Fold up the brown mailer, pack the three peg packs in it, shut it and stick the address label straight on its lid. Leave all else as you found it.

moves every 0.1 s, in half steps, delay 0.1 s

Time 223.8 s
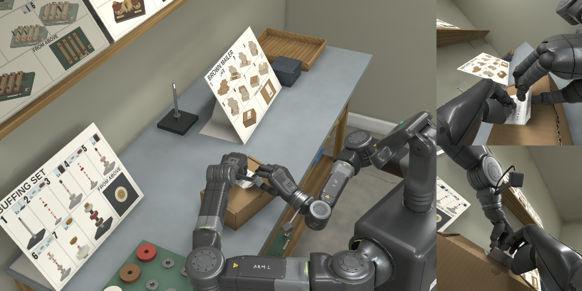C539 R516766533436542565470409530009t514533624i521558625m504557623r488553621l473559610e601758557 L504771544510594534472535411000t513451620i523452625m503448625r488449622l473447609e479740430

R549478462499498497500t500505498i500503500m500503500r500505500l500504500e520552488 Li501497501
R562458489490492486500t500498498i500510500m500510501r500511500l499513500e553536512
R568442529478484473500t500495499i500511501m500511502e582494543 Lt499504501
R565436561473478466500t500496499m500508502r500511501l500508499e603454563
R556446579473478466500t499498499m500504501r499508501e615432565 L503520499i498503499
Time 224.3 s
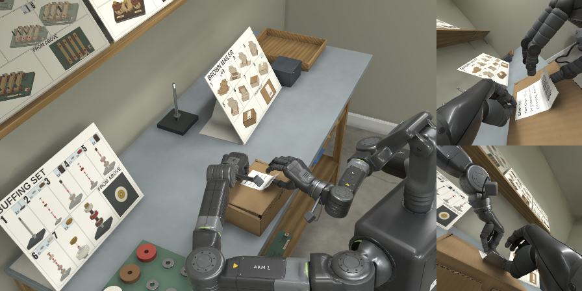C539 R529758532439557554456418537027t516525624i521568625m504567625r488563621l472571610e612766560 L504770544511593534472536411000t513455620i525445627m503448626r488449622l473447609e479740430

R547458592473478466500i500501500l500501500e627422555 L511518488496492503500t501489496i497512496m500503498
R540462596473478466500t498498500e630418541 L522516475496482503500t503475488i496519492m501508496
R535468593476482472500t498498501r500501500 L533518467496478500500t505470484i496525489m501510495
R531470595483488480500 L536518465496478500500t504477487i493519490m502509495
R526478597491494491500 L535520464495478502500t503489494i495513493e498502486
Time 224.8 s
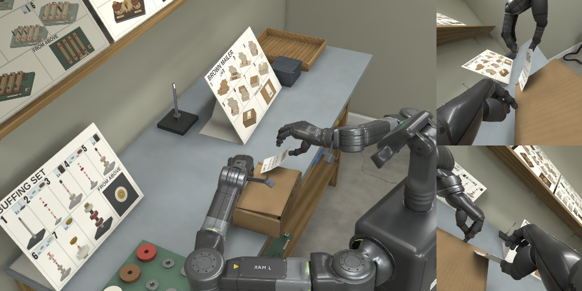C539 R540750555452583529428444542031t514523624i521570626m504570625r487570621l473573609e643748572 L508770540507593535483536408000t513436612i522453624m503454623r488449622l473447609e478738427

R522482593 L535520467495480502500i500516491e498506490
R515490558t501501501 L535518467496478500500t505494497i501513493m501504498
R506494519500500500500 L533514467496480500500t504501502i502509495m501502499
L522494475496486500500t502508506i503504497m501500500
R499498497 L506472485t500515509i502499499m501497501
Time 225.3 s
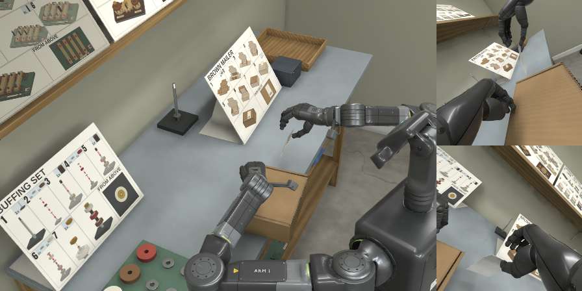C539 R544747571454585525426447542031t514523625i521570626m504570625r487570621l473572609e656743571 L516771533500594535500535406000t514435613i523455622m503453623r488449622l473447609e478740424

L478454473502498501500t498520510i500493502m500495502
L455456447504496502500t498519510
Rt501500499 L444464435504496500500t497519509i501496501
L440464433504496500500e505478408
L439464435504496500500i501497500e511478409
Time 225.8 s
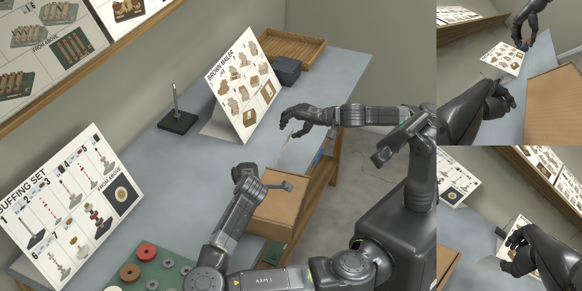C539 R544747571454585526426447542031t515524624i521570626m504570625r487570621l473572609e656743571 L507761522498593536503537407000t514439618i523452622m503452624r488449622l473447609e477736412

L442466438504496500500t497517507
L443466436504496500500i501497501
L443466436504494500500i502497501
L443464436504494500500t496516506
L447468441504496500500i502497501
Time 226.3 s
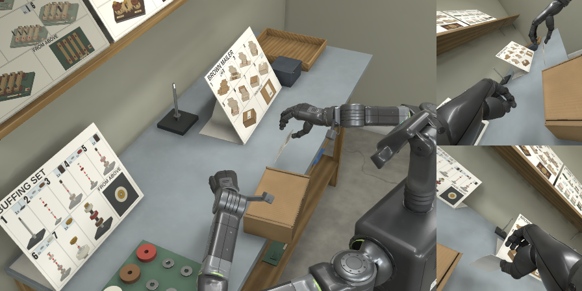C539 R543747571454585526426447542031t515524624i521570626m504570625r487570621l473572609e656743571 L491752505496591541508541409000t515441619i524451622m503451624r488449622l473447609e482732389

L468478463
Rt500500501 L489490487t495515505
Li501498501
hold
hold
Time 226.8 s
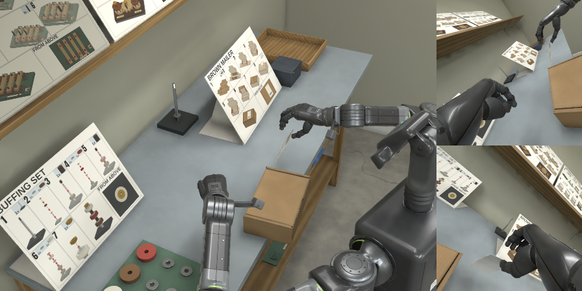C539 R543747571454585526426447542031t515523625i521570626m504570625r487570621l473572609e656743571 L485749499496591542509542410000t515443620i526450622m503452623r488449622l473447609e486732381

hold
hold
R501498498 L501500498
hold
Rt500500499 Li501499501
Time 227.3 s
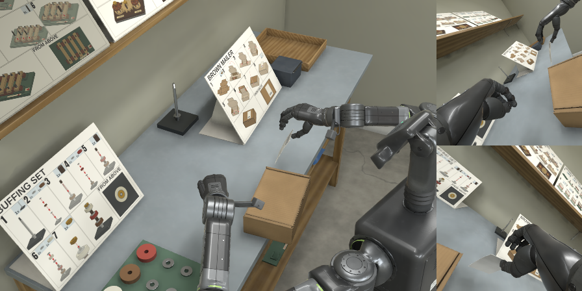C539 R543747570454585526426447542031t515524625i521570626m504570625r487570621l473572609e656743571 L485749499496591542509542410000t515443620i526450622m503452623r488449622l473447609e486732381

hold
hold
hold
Rt499500500
hold
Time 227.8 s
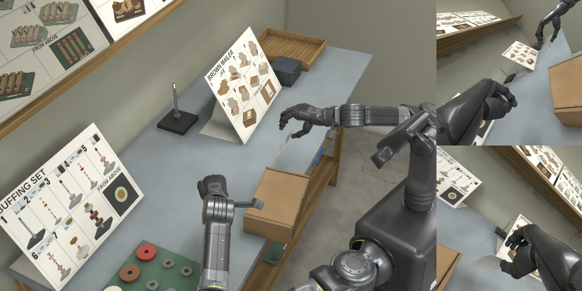C539 R543747570454585526426447542031t515524624i521570626m504570625r487570621l473572609e656743571 L485749499496591542509542410000t515444620i526450623m503452623r488449622l473447609e486732380

hold
hold
hold
Lm499496502
Rt500500501 L517500507
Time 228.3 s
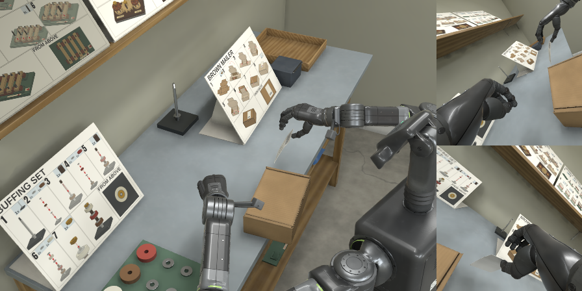C539 R543747570454585526426447542031t514524624i521570626m504570625r487570621l473572609e656743571 L485749499496591542509542410000t515444620i526450623m503452623r488449622l473447609e486732380

L552508521497498501500
Rt501501501 L583514535496496500500
R503500499t501501500 L594516540496496500500e475496566
L594516540496496500500e474496576
L594518540496496500500e474500588
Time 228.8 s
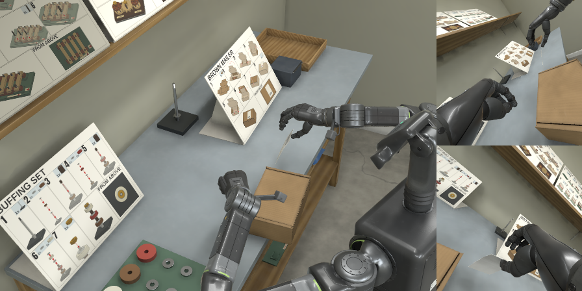C539 R543747570454585526426447542030t515524625i521570626m504570625r487570621l473572609e656743571 L502753506495592539511539409000t515445621i526450623m503452623r488449622l473447609e482732390

L594522540496496498500e480502603
L590528540496496498500
Rt500499500 L585538540494498499500
L575550542494498499500
Rt500499499 L558554537496496500500
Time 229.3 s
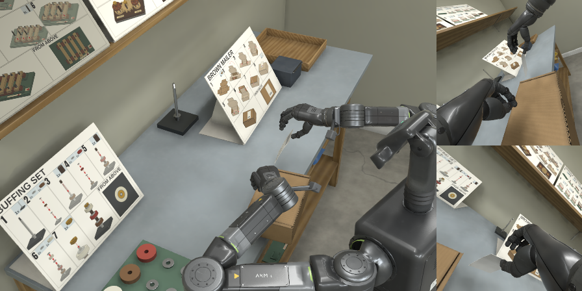C539 R543747570454585526426447542030t515524625i521570626m504570625r487570621l473572609e656743571 L525761517495594535514535407000t515445621i526450623m503452623r488449622l473447609e477733417

L530548520
L507536504
L495528497
L487520500
L469512507e496498478
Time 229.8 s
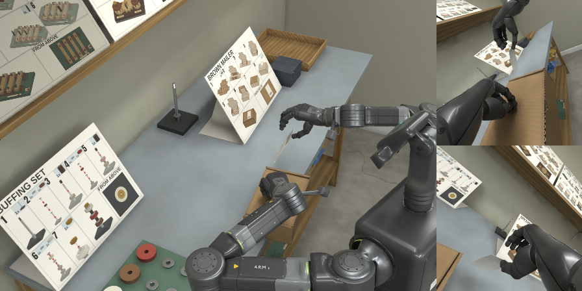C539 R543747570454585526426447542031t515523624i521570626m504570625r487570621l473572609e656743571 L530771521494594534515534407000t515446621i526450623m503452623r488449622l473447609e478740428

L451510513
Rt500500501 L441510514m499495503
L441508514
L439508513
Rt500501500 L441508514
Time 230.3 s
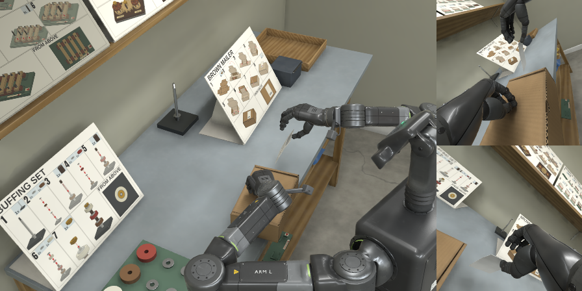C539 R544747570454585526426447542031t515523625i521570626m504570625r487570621l473572609e656743571 L518771525494594534515534407000t515446621i526450623m504453621r488449622l473447609e478739423

L442508515
L442508515
L441508514e498492486
L441508514
L441508514
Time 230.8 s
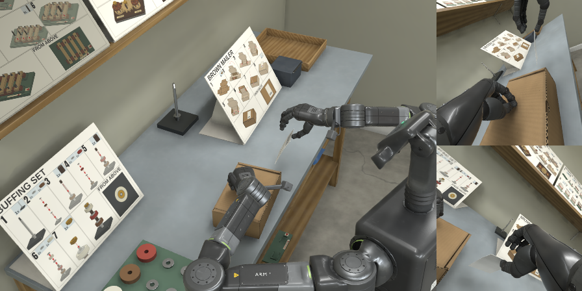C539 R544747570454585526426447542031t515524625i521570626m504570625r487570621l473572609e656744571 L505771529494594534515534407000t515446621i526450623m504453621r488449622l473447609e477738419

L445508514
L452508511
L461508509
L469508507
L478498502
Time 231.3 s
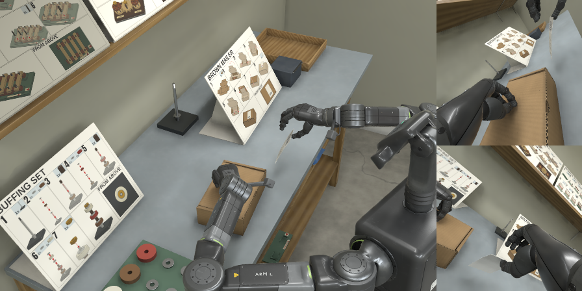C539 R544747570454585526426447542031t515524625i521570626m504570625r487570621l473572609e656744571 L493771533494594534515534407000t515446621i526450623m504453621r488449622l473447609e477737418

L486474497
L493458496
L499466497t494511503
hold
Rt499500499
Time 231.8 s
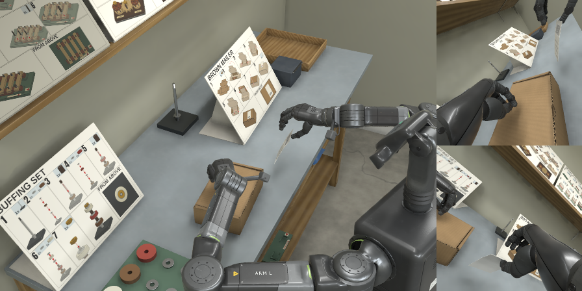C539 R543747570454585526426447542031t515524625i521570626m504570625r487570621l473572609e656743571 L491766533494594533516534407000t515446621i526450623m503452623r488449622l473447609e477734418

hold
hold
hold
hold
R478476482507502513500t500500501 L476488476504512500500
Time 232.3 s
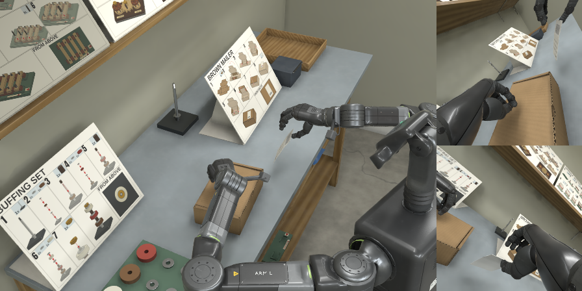C539 R543747570454585526426447542031t514524624i521570626m504570625r487570621l473572609e656743571 L491766533494594533516534407000t515447621i526450623m503452623r488449622l473447609e477734418

R455454465513504527500t501500501 L449478455509524500500e503486434
R440452451515506532500 L430472443513528500500t495510503
R437466447515508532500 L436472449513526500500
R437482444515506532500e413544490 L459484470509516500500
R438496445515506532500e414550482 L489492492
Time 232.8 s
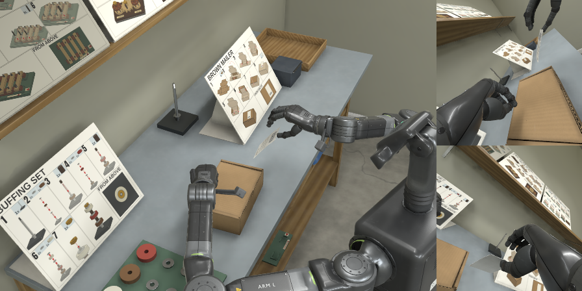C539 R530738561437568537443427538031t515524625i521570626m504570625r487570621l473572609e642749572 L478761522501591542498542409000t515447621i526450623m503452623r488449622l473447609e478733404

R441504444515506532500e414560471
R441508440513506532500e414560462
R440510437510504523500e417546461 Li501498501
R440512437507502513500e418530462
R446512447e430518466
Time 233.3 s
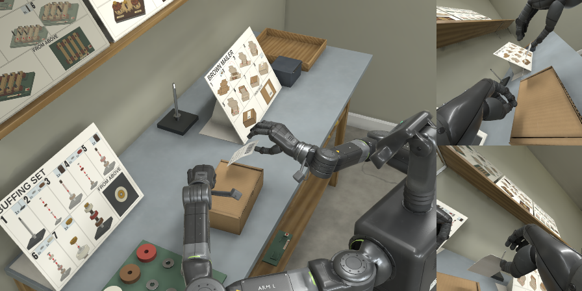C539 R512739545424547546465412531031t515524625i521570626m504570625r487570621l473572609e619762564 L477761522502591542497542409000t515447621i527449623m503452623r488449622l473447609e478733403

R456510459501500503500e446510470 Li500499500
R471508469e460506477
R481506476
R490502488
Rt500500499 L503496499
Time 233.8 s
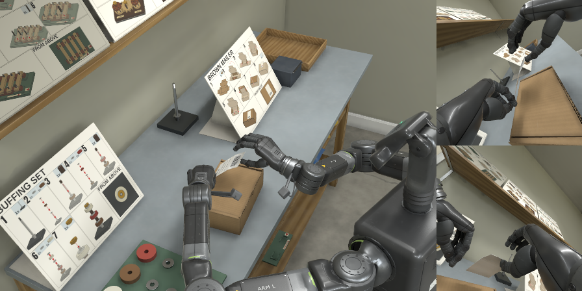C539 R502742536424545546466411531031t515524625i521570626m504570625r487570621l473572609e606766557 L477761522502591542497542409000t515447621i526449623m503452623r488449622l473447609e478733403

hold
hold
hold
hold
hold
